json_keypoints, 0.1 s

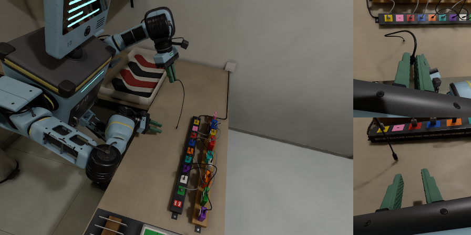R 477 23 55, 84 26 -48, 29 -96 -1, 31. L 515 77 353, 35 -8 -93, -24 -97 -1, 9. Base. Camera 642 -520 767, -10 67 -73, 97 24 9
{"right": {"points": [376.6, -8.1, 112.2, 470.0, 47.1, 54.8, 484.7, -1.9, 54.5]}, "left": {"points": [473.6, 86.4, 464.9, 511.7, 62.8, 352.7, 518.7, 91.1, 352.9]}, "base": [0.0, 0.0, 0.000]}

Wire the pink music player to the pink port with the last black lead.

{"right": {"points": [402.4, 30.7, 109.4, 497.0, 77.8, 47.1, 508.0, 27.9, 47.0]}, "left": {"points": [473.6, 86.8, 465.0, 512.9, 67.5, 352.8, 517.7, 86.9, 352.9]}}
